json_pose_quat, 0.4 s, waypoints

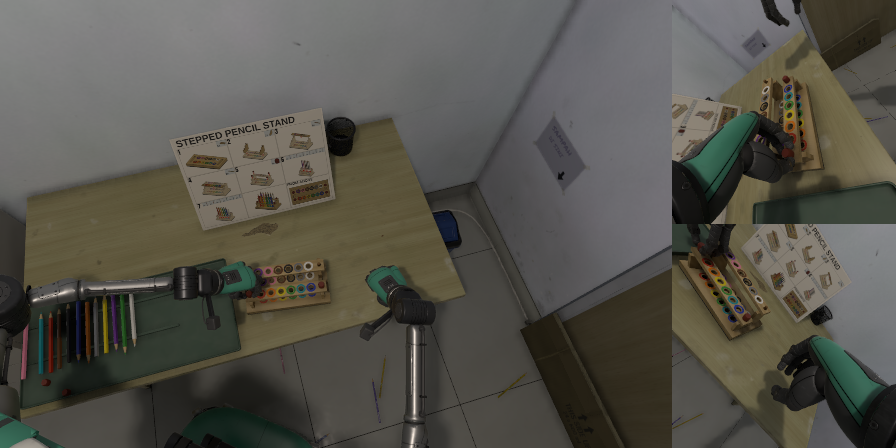R 607 -219 900, 10 -7 -99, 62 78 1, 24, tips 15 27 124, 21 66 125, 4 66 126, -13 67 122, -28 69 110. L 500 100 837, 0 0 -100, -76 65 0, 9, tips 15 -34 124, 25 -58 125, 6 -59 125, -10 -43 56, -22 -42 51. Base. Camera 271 -228 1937, 41 16 -90, 37 -93 1
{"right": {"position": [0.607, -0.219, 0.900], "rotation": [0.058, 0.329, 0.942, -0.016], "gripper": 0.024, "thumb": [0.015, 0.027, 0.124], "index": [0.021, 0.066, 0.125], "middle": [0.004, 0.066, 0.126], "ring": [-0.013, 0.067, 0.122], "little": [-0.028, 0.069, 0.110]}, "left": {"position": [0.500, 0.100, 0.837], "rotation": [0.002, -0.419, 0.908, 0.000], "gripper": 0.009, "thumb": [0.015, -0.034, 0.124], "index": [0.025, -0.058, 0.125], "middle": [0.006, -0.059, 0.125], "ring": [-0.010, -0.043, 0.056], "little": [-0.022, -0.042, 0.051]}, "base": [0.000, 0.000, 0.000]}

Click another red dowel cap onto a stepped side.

{"right": {"thumb": [0.016, 0.027, 0.124], "ring": [-0.012, 0.066, 0.122]}, "left": {"gripper": 0.016, "thumb": [0.015, -0.030, 0.124], "index": [0.025, -0.062, 0.125], "middle": [0.006, -0.063, 0.125], "little": [-0.021, -0.041, 0.052]}}
